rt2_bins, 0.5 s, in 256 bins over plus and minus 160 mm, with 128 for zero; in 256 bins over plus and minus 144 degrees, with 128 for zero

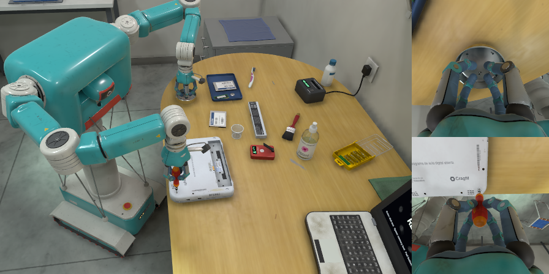R 571 -205 878, -1 -2 -100, -20 -98 2, 17, tips 0 -16 122, 14 0 122, 0 15 122, -16 0 122. L 333 292 775, 0 0 -100, 58 -82 0, 22, tips 0 17 123, 18 0 123, 0 -18 123, -18 0 123. Base. Camera 921 -764 1674, -30 65 -69, 90 44 3

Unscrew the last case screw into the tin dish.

0 128 127 123 128 128 128 251 128 128 128 128 128 128 127 125 125 128 127 128 128 128 128 128 128 128 211 128 128 128 128 128 128 128 128 128 128 128 128 128 128 128
